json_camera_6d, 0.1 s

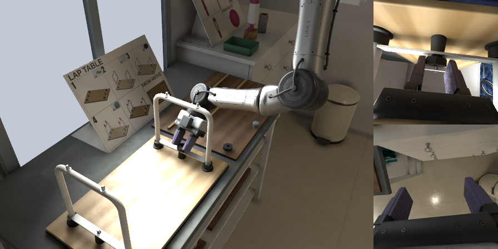R 564 -472 1544, -38 61 70, 46 -53 71, 94. L -16 66 1060, -44 90 5, 76 39 -52, 37. Base. Camera 760, 1 -80 -60
{"right": {"position": [0.564, -0.472, 1.544], "rotation": [-0.799, -0.596, 0.078, 0.462, -0.526, 0.714], "gripper": 0.094}, "left": {"position": [-0.016, 0.066, 1.060], "rotation": [0.486, 0.193, 0.852, 0.757, 0.394, -0.521], "gripper": 0.037}, "base": [0.000, 0.000, 0.000]}

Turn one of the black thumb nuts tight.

{"right": {"position": [0.565, -0.472, 1.544], "rotation": [-0.800, -0.595, 0.078, 0.462, -0.527, 0.713], "gripper": 0.094}, "left": {"position": [-0.015, 0.061, 1.068], "rotation": [0.489, 0.192, 0.851, 0.757, 0.391, -0.523], "gripper": 0.036}, "base": [0.000, 0.000, 0.000]}
